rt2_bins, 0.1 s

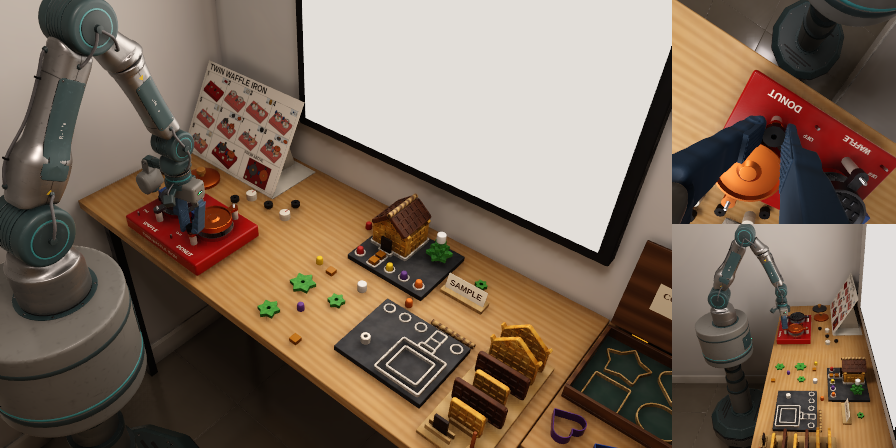R 399 78 102, -1 0 -100, -35 94 0, 24. Base. Camera -185 -1105 1139, 53 56 -63, 73 -68 0

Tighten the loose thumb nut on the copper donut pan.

0 128 128 128 128 128 128 225 128 128 128
